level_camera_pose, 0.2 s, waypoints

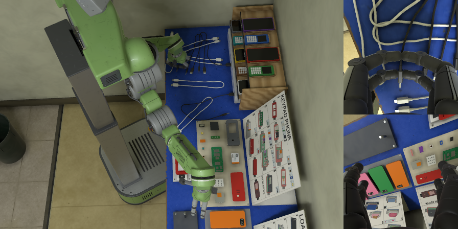R 25 1520 428, 0 100 0, 29 0 96, 126, tips 18 -74 147, 18 74 147, -18 74 147, -18 -74 147. L -70 1713 1195, 5 98 21, 97 0 -24, 0, tips 18 7 130, 18 -6 130, -18 -11 130, -18 11 130. Base. Camera 2527, -6 88 46, 100 6 0
R506880357500600500529500596126t500500500i500500500m500500500r500500500 L482928549505598521597500476000t500500500i500500500m500500500r500500500 B500500500

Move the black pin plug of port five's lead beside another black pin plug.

L482931548505598521597500475000t500502499i500498499m500501499r500499499
